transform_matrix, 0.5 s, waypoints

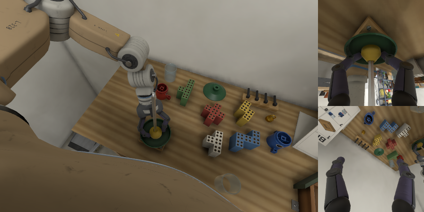R 424 -302 370, 26 22 -94, -65 76 0, 126, tips 0 -74 146, 0 74 147. L 257 117 43, -32 -32 -89, 70 -71 0, 45, tips 0 32 145, 0 -30 145. Base. Head 23 60. Camera 79 25 595, 46 20 -87, 39 -92 0
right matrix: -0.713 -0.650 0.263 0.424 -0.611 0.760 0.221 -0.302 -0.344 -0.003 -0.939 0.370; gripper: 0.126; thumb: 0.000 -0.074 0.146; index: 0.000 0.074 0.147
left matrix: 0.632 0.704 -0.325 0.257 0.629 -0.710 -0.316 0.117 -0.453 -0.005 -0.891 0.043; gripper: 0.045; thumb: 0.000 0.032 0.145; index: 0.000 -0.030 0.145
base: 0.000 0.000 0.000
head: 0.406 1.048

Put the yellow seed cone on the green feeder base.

right matrix: -0.714 -0.649 0.261 0.424 -0.611 0.761 0.221 -0.302 -0.342 -0.002 -0.940 0.370
left matrix: 0.632 0.704 -0.325 0.281 0.629 -0.710 -0.316 0.135 -0.453 -0.004 -0.891 0.088; gripper: 0.077; thumb: 0.000 0.047 0.146; index: 0.000 -0.046 0.146
